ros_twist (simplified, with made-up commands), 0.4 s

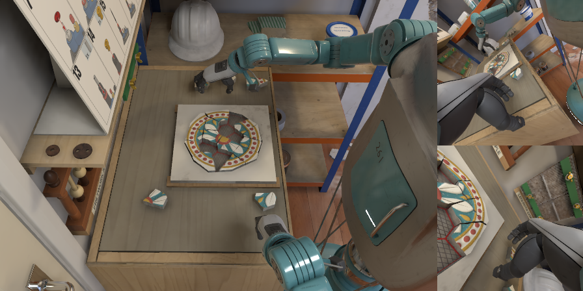R 457 -438 72, 1 -31 -95, 100 -7 4, 67, tips 15 6 125, 22 87 125, 4 88 125. L 349 82 87, 0 0 -100, -19 98 0, 50, tips 15 -14 125, 21 -79 126, 4 -79 125. Base. Camera 479 389 842, -3 -62 -79, -100 3 1

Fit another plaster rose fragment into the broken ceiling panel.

right_twist: {linear: {x: 0.107, y: -0.152, z: -0.019}, angular: {x: -0.29, y: 0.15, z: -0.59}}
right_gripper: {position: 0.067}
right_thumb: {thumb_x: 0.000, thumb_y: 0.000, thumb_z: 0.000}
right_index: {index_x: 0.000, index_y: 0.000, index_z: 0.000}
right_middle: {middle_x: 0.000, middle_y: 0.000, middle_z: 0.000}
left_twist: {linear: {x: 0.000, y: 0.000, z: 0.000}, angular: {x: 0.00, y: 0.00, z: 0.00}}
left_gripper: {position: 0.050}
left_thumb: {thumb_x: 0.000, thumb_y: 0.000, thumb_z: 0.000}
left_index: {index_x: 0.000, index_y: 0.000, index_z: 0.000}
left_middle: {middle_x: 0.000, middle_y: 0.000, middle_z: 0.000}
cmd_vel: {linear: {x: 0.000, y: 0.000}, angular: {z: 0.000}}
